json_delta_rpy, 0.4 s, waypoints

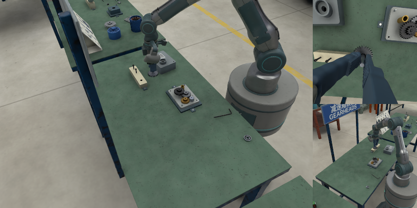R 374 -436 955, 1 0 -100, 52 86 0, 11. Base. Camera 1029 326 1717, -46 -53 -72, -71 70 -6

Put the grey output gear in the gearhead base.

{"arm": {"position": {"x": -48.7, "y": 110.7, "z": 0.6}, "rotation": {"roll": 0.4, "pitch": 0.3, "yaw": -2.3}, "grip": 0.07}, "base": {"forward": 0.2, "left": -0.1, "turn_left": 0.0}}
